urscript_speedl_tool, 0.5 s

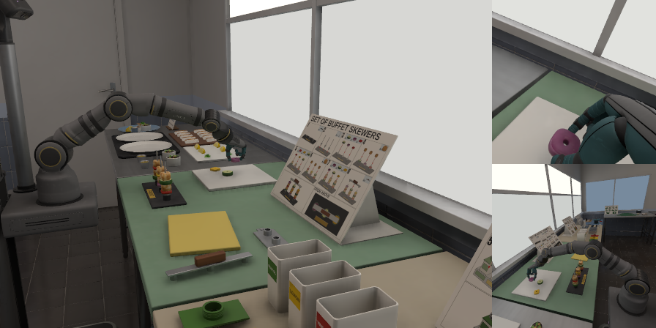R -43 405 1636, -10 91 41, 97 0 25, 20, tips 13 15 104, 13 59 106, 6 37 58. Base. Camera 473, 0 25 97, 100 1 0

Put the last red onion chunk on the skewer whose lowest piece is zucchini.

speedl(in_tool([-0.072, -0.184, -0.140, 0.04, 0.00, -0.08]), a=5)
rq_move(238)
set_thumb([0.000, 0.000, 0.000])
set_index([0.000, 0.000, 0.000])
set_middle([0.000, 0.000, 0.000])
set_base([0.000, 0.000, 0.000])
